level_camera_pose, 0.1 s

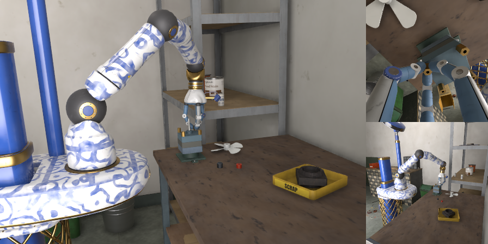R 36 300 1288, -5 99 -9, -71 -10 -69, 8, tips 0 -11 146, 11 6 146, -11 6 146. Base. Camera 420, -1 21 98, 100 5 0
R509575572495599491429490431008t500500500i500500500m500500500 B500500500

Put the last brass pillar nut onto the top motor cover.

R509575572490598481413482455000t500510495i486493492m512491492
